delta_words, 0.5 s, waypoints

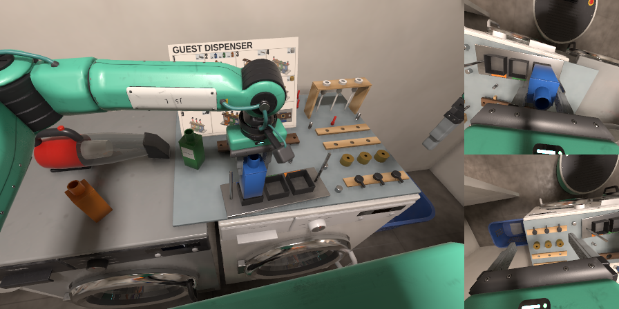R 464 323 319, 0 100 0, -98 0 -20, 110. L 46 405 309, 0 100 0, -98 0 -22, 50. Base. Camera 567, 0 76 65, 100 0 0

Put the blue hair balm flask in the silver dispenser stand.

R right 0 tipaway 0 L down 7 away 7 close 12 B500500500
